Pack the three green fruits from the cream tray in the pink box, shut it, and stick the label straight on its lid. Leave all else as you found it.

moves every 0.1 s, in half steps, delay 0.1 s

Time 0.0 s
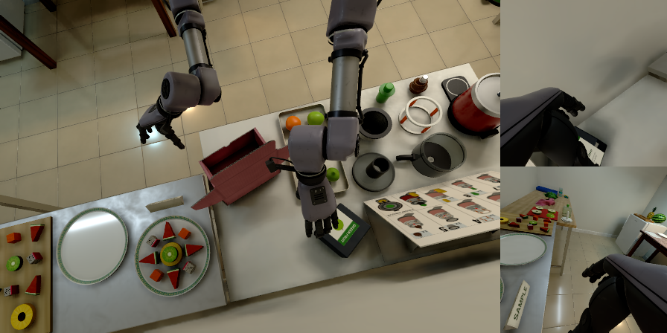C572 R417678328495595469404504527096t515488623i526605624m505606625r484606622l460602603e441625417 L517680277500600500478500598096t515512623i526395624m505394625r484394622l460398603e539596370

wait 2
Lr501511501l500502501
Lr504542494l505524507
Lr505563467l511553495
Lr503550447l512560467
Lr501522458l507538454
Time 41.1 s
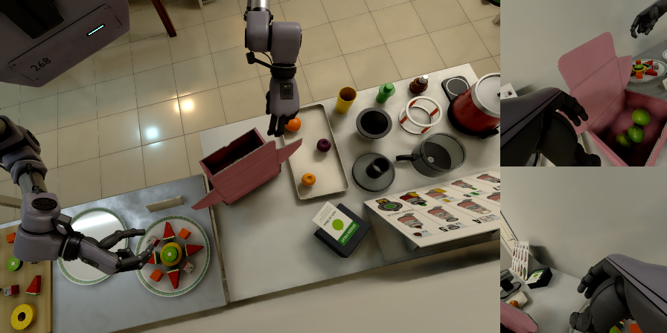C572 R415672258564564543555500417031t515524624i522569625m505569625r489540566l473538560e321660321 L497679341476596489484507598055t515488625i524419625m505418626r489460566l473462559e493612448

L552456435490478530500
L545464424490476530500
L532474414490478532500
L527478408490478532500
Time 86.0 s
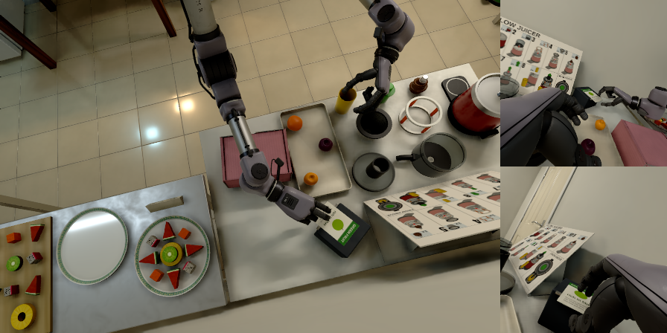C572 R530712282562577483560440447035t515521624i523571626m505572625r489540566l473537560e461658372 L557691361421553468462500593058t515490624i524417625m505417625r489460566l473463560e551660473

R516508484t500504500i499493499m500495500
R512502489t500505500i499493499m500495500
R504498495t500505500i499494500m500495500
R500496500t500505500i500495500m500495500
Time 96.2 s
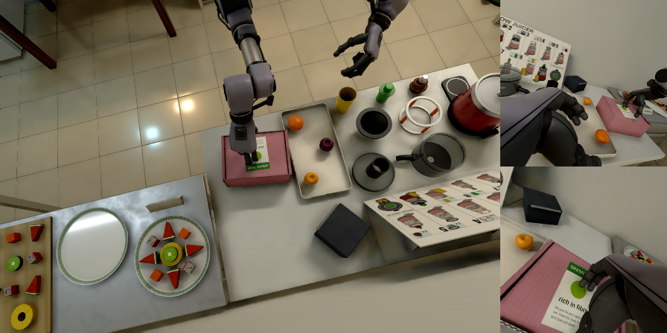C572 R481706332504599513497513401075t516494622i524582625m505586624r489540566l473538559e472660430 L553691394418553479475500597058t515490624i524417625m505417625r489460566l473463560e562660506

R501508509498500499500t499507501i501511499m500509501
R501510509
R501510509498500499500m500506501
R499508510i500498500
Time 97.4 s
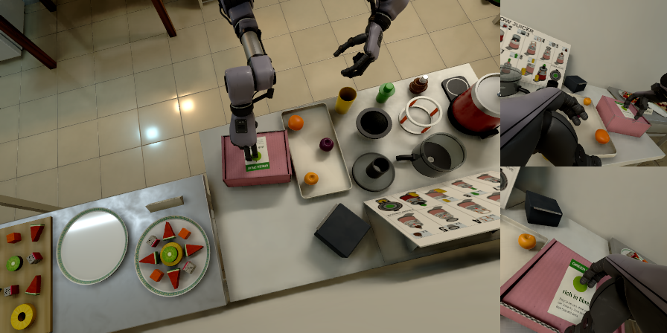C572 R481705336504600508497508400070t515505624i524588626m505592627r489540566l473538559e473662436 L553691394418553479475500597058t515490624i524417625m505417625r489460566l473463560e562660506

R499484489
R500492494498500499500
hold
hold
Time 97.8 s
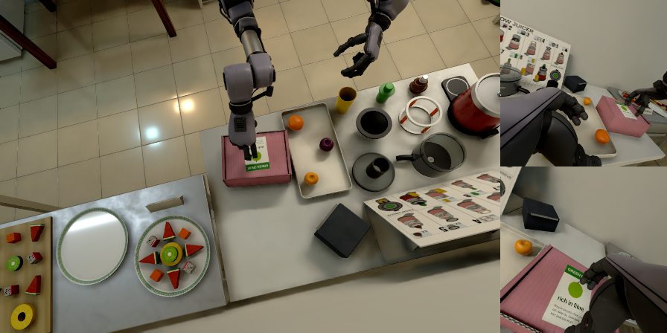C572 R481702334504600504497504400068t515505624i524588626m505588626r489540566l473538559e473662436 L553691394418553479475500597058t515490624i524417625m505417625r489460566l473463560e562660506

R506504481491492501500
R512510464483484501500
R510520470485486500500
R504526487
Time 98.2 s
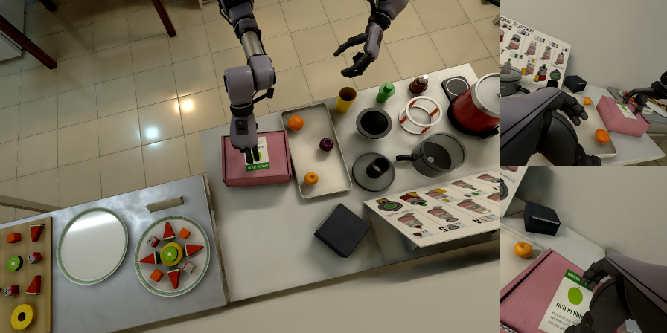C572 R482703330503600498503498400068t515505624i524588626m505588626r489540566l473538559e472662435 L553691394418553479475500597058t515490624i524417625m505417625r489460566l473463560e562660506

R501526498
R500518500
R500510500
hold
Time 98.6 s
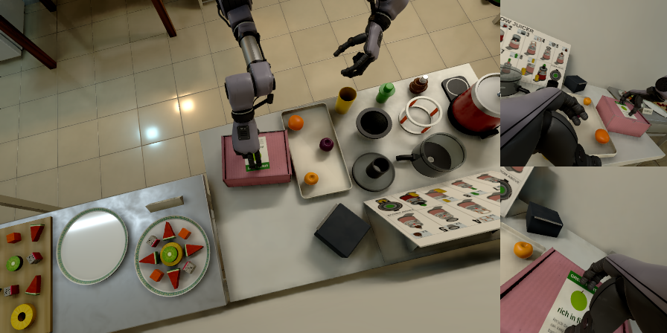C572 R482707328504600495505495400067t515505624i524588626m505588625r489540566l473538559e471662434 L553691394418553479475500597058t515490624i524417625m505417625r489460566l473463560e562660506

hold
R501484504
R498460508500500500500m500502501
R488434519491498495500m500501500
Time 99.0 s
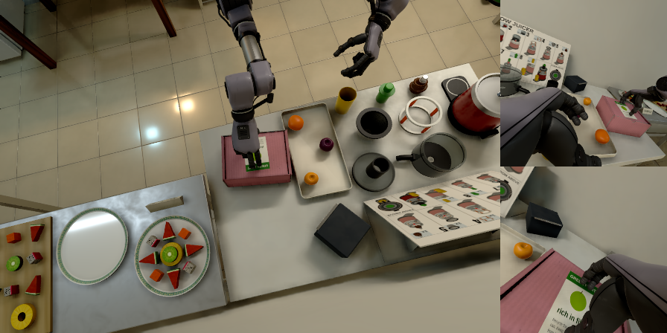C572 R482705328504600495505495400068t515505624i524588626m505588625r489540566l473538559e472662435 L553691394418553479475500597058t515490624i524417625m505417625r489460566l473463560e562660506

R477424533480498489500
R466416548473498487500
R461414557469498486500
R459414556467496485500
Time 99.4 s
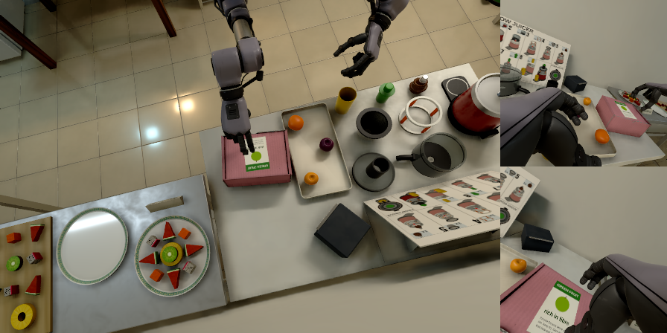C572 R478689335511598481506480402068t515505624i524588626m505589625r489540566l473538559e468664444 L553691394418553479475500597058t515490624i524417625m505417625r489460566l473463560e563660506

R462420553469496486500
R474446534478498489500
hold
R501498498
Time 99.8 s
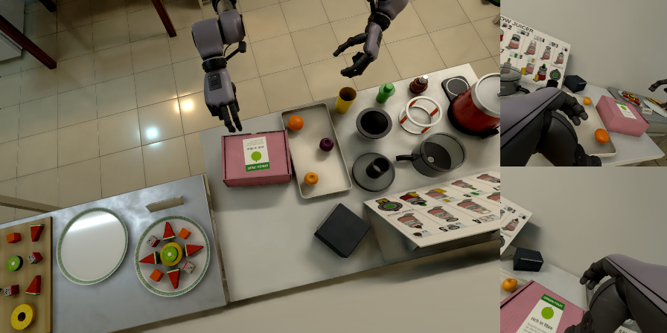C572 R471675343519591464505463407068t515505624i524588626m505589625r489540566l473538559e457665459 L553691395418553479475500597058t515490624i524417625m505417625r489460566l473463560e563660506

hold
hold
hold
R500500500
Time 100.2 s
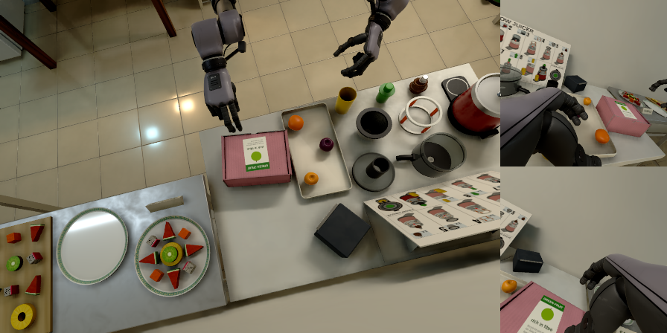C572 R472675343519591464505462407068t515505624i524588626m505589625r489540566l473538559e456665460 L553691394418553479475500597058t515490624i524417625m505417625r489460566l473463560e563660506

hold
hold
hold
hold
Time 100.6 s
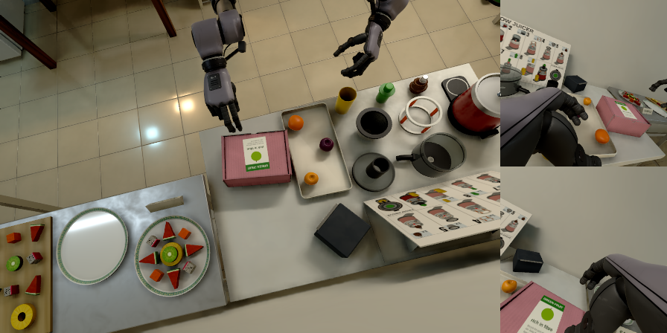C572 R472675343519591464505462407068t515505624i524588626m505589625r489540566l473538559e456665460 L553691394418553479475500597058t515490624i524417625m505417625r489460566l473463560e562660506

hold
hold
hold
hold
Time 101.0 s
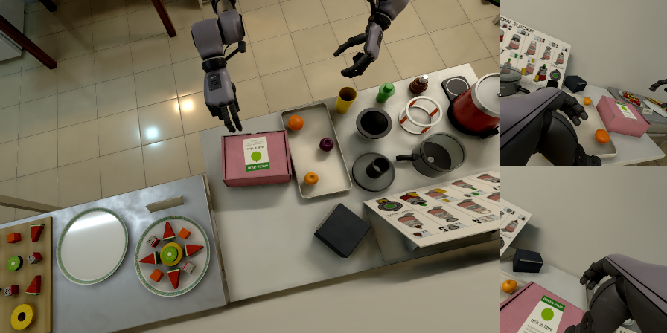C572 R472675343519591464505462407068t515505624i524588626m505589625r489540566l473538559e456665460 L553691394418553479475500597058t515490624i524417625m505417625r489460566l473463560e562660506

done
